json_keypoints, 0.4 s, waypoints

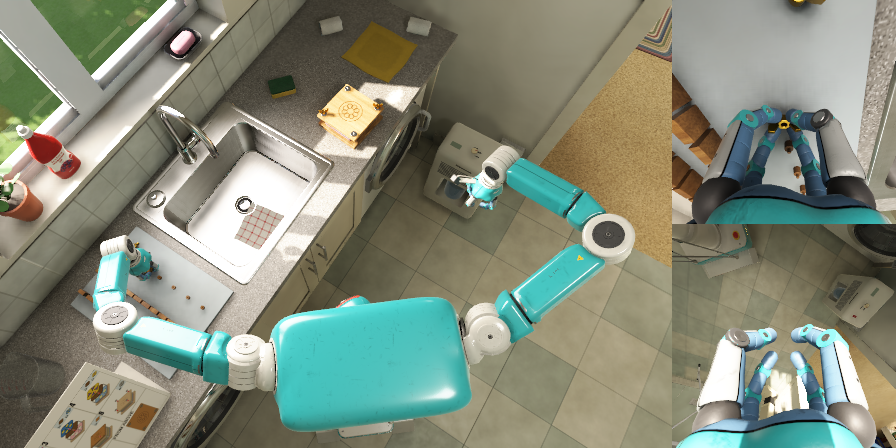R 417 -385 230, 0 0 -100, 50 -86 0, 26, tips 0 -20 123, 20 0 123, 0 20 123, -20 0 123. L 397 646 27, 1 0 -100, 99 -16 1, 13, tips 0 12 123, 13 0 123, 0 -14 124, -14 0 126. Base. Camera -64 55 1438, 36 -2 -93, -12 -99 -3
{"right": {"points": [416.1, -385.0, 350.3, 405.0, -364.7, 230.3, 428.4, -404.8, 230.3], "thumb": [0.0, -20.1, 123.0], "index": [19.8, 0.0, 122.9], "middle": [0.0, 19.7, 122.8], "ring": [-19.6, 0.0, 122.8]}, "left": {"points": [396.0, 646.5, 147.0, 413.1, 643.4, 27.1, 380.7, 648.6, 26.9], "thumb": [0.0, 12.2, 123.0], "index": [12.6, 0.0, 123.0], "middle": [0.0, -14.0, 123.9], "ring": [-13.8, 0.0, 125.9]}, "base": [0.0, 0.0, 0.000]}

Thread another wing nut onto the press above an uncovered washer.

{"right": {"points": [416.8, -383.2, 350.6, 406.2, -362.6, 230.5, 429.7, -402.8, 230.6], "thumb": [0.0, -20.0, 122.6], "index": [20.0, 0.0, 123.0], "middle": [0.0, 20.0, 122.9], "ring": [-19.8, 0.0, 122.9]}, "left": {"points": [396.6, 648.9, 143.1, 407.5, 647.7, 23.2, 387.7, 650.9, 23.0], "thumb": [0.0, -3.3, 113.8], "index": [-10.6, 0.0, 108.8], "middle": [0.0, 10.6, 108.7], "ring": [13.9, 0.0, 107.3]}, "base": [-0.3, 0.0, 0.000]}
